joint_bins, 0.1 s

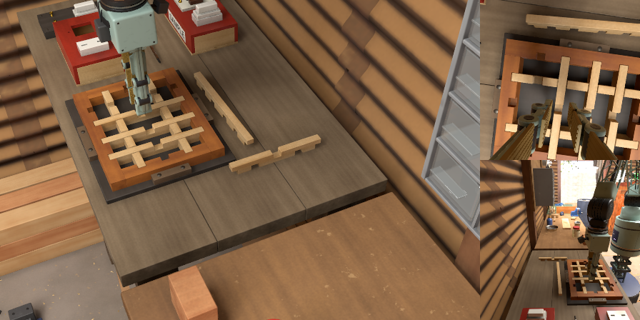R joints -51 47 103 0 29 51, 526 603 70, 1 0 -100, 1 -100 0, 31. Torso joints 162. Camera 282 -473 955, 29 65 -70, 91 -41 -1

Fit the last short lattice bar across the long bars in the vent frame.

133 126 128 128 130 123 44 128
